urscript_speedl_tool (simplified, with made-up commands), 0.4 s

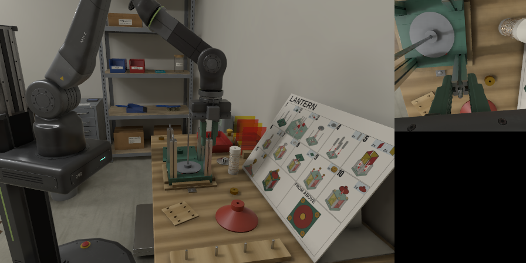R 40 266 693, 0 100 0, 98 0 19, 20. Base. Camera 406, 1 32 95, 100 -3 0

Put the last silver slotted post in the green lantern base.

speedl(in_tool([0.000, 0.001, 0.004, 0.00, 0.00, 0.00]), a=5)
rq_move(176)
set_base([0.000, 0.000, 0.000])
